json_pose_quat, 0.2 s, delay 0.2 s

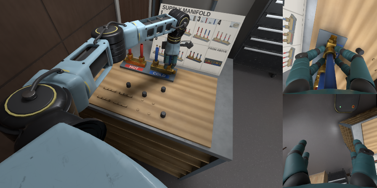R 447 -321 360, 0 0 -100, 0 100 0, 112, tips 19 -66 131, 19 66 131, -19 66 131, -19 -66 131. L 608 333 88, -1 0 -100, -77 -63 1, 21, tips 19 19 131, 19 -19 131, -19 -20 131, -19 20 131. Base. Head 44 53. Camera 108 51 563, 43 42 -80, 69 -72 0
{"right": {"position": [0.447, -0.321, 0.360], "rotation": [0.001, 0.000, -1.000, 0.000], "gripper": 0.112, "thumb": [0.019, -0.066, 0.131], "index": [0.019, 0.066, 0.131], "middle": [-0.019, 0.066, 0.131], "ring": [-0.019, -0.066, 0.131]}, "left": {"position": [0.608, 0.333, 0.088], "rotation": [0.003, 0.904, -0.428, -0.004], "gripper": 0.021, "thumb": [0.019, 0.019, 0.131], "index": [0.019, -0.019, 0.131], "middle": [-0.019, -0.020, 0.131], "ring": [-0.019, 0.020, 0.131]}, "base": [0.000, 0.000, 0.000], "head": [0.763, 0.922]}

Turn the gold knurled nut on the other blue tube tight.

{"right": {"position": [0.447, -0.320, 0.360]}, "left": {"rotation": [0.001, 0.997, 0.072, -0.004], "gripper": 0.020, "thumb": [0.019, 0.018, 0.131], "index": [0.019, -0.018, 0.131], "middle": [-0.019, -0.019, 0.131], "ring": [-0.019, 0.019, 0.131]}}
